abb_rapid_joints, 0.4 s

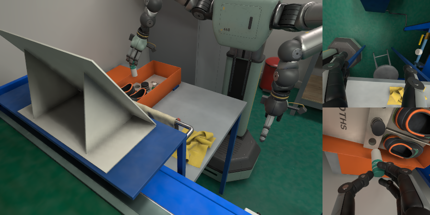R joints 141 49 -141 118 -81 1 125, 506 -413 200, 20 -37 -90, 92 38 5, 24, tips 0 -15 143, 23 11 145, 0 27 148, -23 11 144. L joints 118 48 -128 104 -69 14 -37, 521 313 95, 0 -1 -100, 100 1 0, 126, tips 0 76 145, 23 -74 147, 0 -74 147, -23 -74 147. Torso joints 725. Base. Camera 1274 372 711, -62 -49 -61, -59 80 -5
T_ROB_R: MoveAbsJ [141.0,48.7,-140.5,117.8,-80.6,1.3,124.9], vmax, fine, tool0;
T_ROB_R: g_MoveTo 23.9;
T_ROB_R: Set_thumb [0.0,-15.0,143.1];
T_ROB_R: Set_index [23.0,10.8,144.6];
T_ROB_R: Set_middle [0.0,26.6,148.2];
T_ROB_R: Set_ring [-23.0,11.3,144.4];
T_ROB_L: MoveAbsJ [118.4,48.4,-128.3,104.3,-69.3,14.3,-37.4], vmax, fine, tool0;
T_ROB_L: g_MoveTo 126.1;
T_ROB_L: Set_thumb [0.0,75.7,144.9];
T_ROB_L: Set_index [23.0,-74.1,146.5];
T_ROB_L: Set_middle [0.0,-74.1,146.5];
T_ROB_L: Set_ring [-23.0,-74.1,146.5];
Set_torso [725.3];
Set_base [0.0,0.0,0.0];

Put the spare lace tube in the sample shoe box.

T_ROB_R: MoveAbsJ [135.7,49.9,-142.0,118.8,-77.7,-3.5,129.4], vmax, fine, tool0;
T_ROB_R: g_MoveTo 9.4;
T_ROB_R: Set_thumb [0.0,-6.0,139.8];
T_ROB_R: Set_index [23.0,10.6,144.7];
T_ROB_R: Set_middle [0.0,9.7,143.8];
T_ROB_R: Set_ring [-23.0,11.8,144.4];
T_ROB_L: MoveAbsJ [118.4,48.4,-128.3,104.3,-69.2,14.2,-37.4], vmax, fine, tool0;
Set_base [-0.1,0.0,0.0];
